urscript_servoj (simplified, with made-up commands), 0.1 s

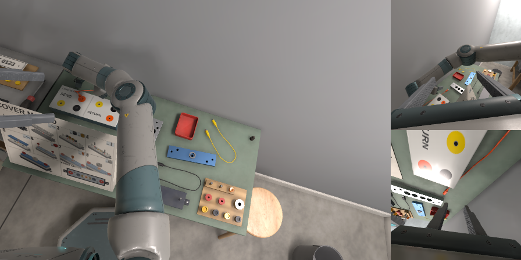R joints 81 -2 -113 50 74 -101 -34, 705 -137 98, -1 -66 -75, 100 -1 -1, 50. L joints 47 23 -16 142 -104 90 22, 479 23 451, 33 -85 -42, -90 -41 13, 128. Torso joints 793. Base. Camera 183 -261 983, 38 -17 -91, -2 -98 18
right: servoj([1.4056, -0.0375, -1.9793, 0.8763, 1.2865, -1.7581, -0.5959])
right: rq_move(155)
left: servoj([0.8283, 0.3962, -0.2869, 2.4745, -1.8237, 1.5747, 0.3843])
left: rq_move(0)
set_torso([0.793])
set_base([0.000, 0.000, 0.0000])

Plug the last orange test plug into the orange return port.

right: servoj([1.4002, -0.0349, -1.9742, 0.8761, 1.2931, -1.7625, -0.5778])
set_base([0.000, 0.000, 0.0001])
